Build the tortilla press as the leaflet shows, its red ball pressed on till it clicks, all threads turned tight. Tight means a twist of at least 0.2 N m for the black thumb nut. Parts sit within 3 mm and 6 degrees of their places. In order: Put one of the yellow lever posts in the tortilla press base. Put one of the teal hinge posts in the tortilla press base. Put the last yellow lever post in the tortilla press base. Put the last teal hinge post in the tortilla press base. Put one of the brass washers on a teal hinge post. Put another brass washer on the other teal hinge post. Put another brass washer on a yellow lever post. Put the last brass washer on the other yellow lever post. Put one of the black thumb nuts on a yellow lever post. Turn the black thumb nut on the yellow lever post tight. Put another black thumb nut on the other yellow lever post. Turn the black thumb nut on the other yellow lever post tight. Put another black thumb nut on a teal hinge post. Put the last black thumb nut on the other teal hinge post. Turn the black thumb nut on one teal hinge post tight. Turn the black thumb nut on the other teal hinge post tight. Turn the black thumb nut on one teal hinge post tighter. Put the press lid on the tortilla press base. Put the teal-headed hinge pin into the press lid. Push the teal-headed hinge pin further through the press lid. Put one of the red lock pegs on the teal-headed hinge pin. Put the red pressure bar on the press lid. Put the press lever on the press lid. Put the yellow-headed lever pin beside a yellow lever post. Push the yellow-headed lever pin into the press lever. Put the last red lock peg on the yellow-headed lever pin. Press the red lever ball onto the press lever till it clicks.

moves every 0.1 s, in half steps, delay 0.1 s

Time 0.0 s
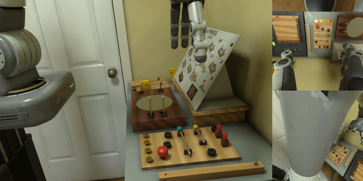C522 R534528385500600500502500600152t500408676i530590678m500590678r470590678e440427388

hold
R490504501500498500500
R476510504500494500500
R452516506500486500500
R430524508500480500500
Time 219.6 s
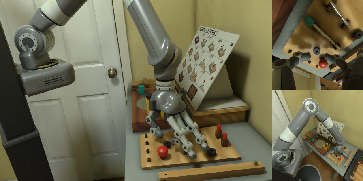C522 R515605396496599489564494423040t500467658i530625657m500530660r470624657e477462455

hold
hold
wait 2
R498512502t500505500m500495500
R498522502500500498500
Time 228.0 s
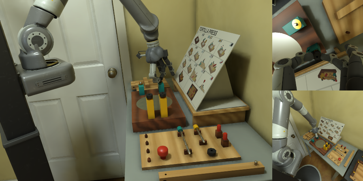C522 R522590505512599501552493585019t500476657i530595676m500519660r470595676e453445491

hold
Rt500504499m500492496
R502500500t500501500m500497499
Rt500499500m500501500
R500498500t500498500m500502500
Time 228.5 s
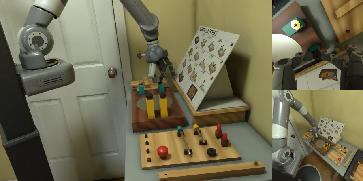C522 R522590505512599501553493584021t500475658i530595676m500519660r470595676e453445491

R500494498t500497500m500503500
R502482496t500496500m500504500
R501468488500502500500t500494500i500515492m500508500r500514493
R503462458500508502500t500497500i500520489r500517491
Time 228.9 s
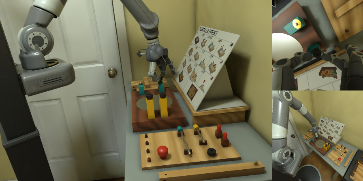C522 R523587504513599501553493585028t500472658i530595676m500523660r470595676e451444490

R504466423502512504500i500520488m500504500r500520488
R508476397502516504500i500515489r500517488
R508484383502520504500i500511491r500513490
R502488379502522504500r500509493
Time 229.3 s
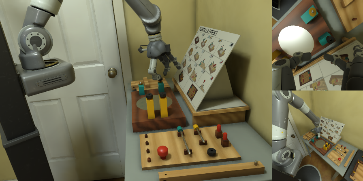C522 R524580486511599501561493579035t500469658i530618663m500528660r470618662e449439482

R496488380500524504500i500505496
R490488380500528506500
R486488383502530506500
R482488381500530506500
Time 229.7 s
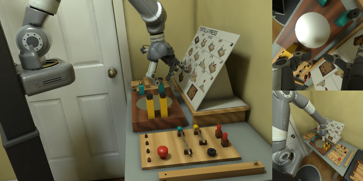C522 R522577456507600501578494562035t500469658i530625657m500528660r470625657e449437469

R480488381500530506500
R482490381500530506500
R488494381500530506500
R502504379498528504500
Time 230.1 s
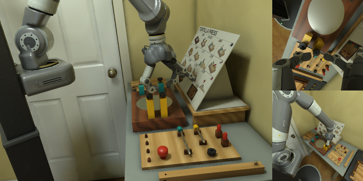C522 R518575430503600501590497542035t500469658i530625657m500528660r470625657e451438460

R516514382498524504500
R533526391500518504500
R550538400500514502500
R563548411498508500500
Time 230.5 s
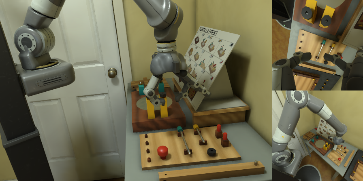C522 R523579408500600501596500530035t500469658i530625657m500528660r470624657e460444452

R572554422
R578556429
R579558431
R567560442
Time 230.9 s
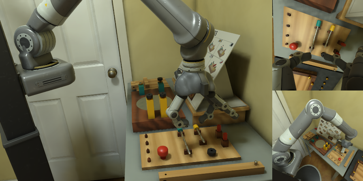C522 R540593388499600500596501527035t500469658i530625657m500528660r470624657e478467438

R553560458
R530550479e525556486
R510540497
R502522504
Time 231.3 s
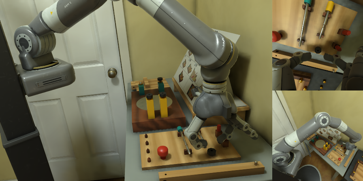C522 R547603382499600500596501527035t500469658i530625657m500528660r470624657e483479433

hold
R500500500500500500500
hold
hold
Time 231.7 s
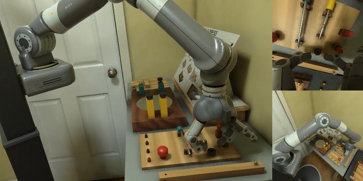C522 R548605382500600500596500527035t500469658i530625657m500528660r470624657e484481433

R500498502
hold
hold
hold
R500512502t500505500m500495500
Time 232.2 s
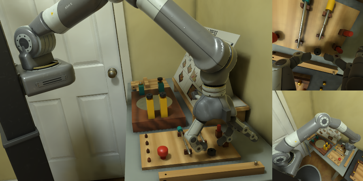C522 R548605382500600500596500527035t500469658i530625657m500528660r470624657e484481433

R500524502
R500530502m500495500
R500526500500498498500t500503500m500495500
R500516500t500503500m500495500
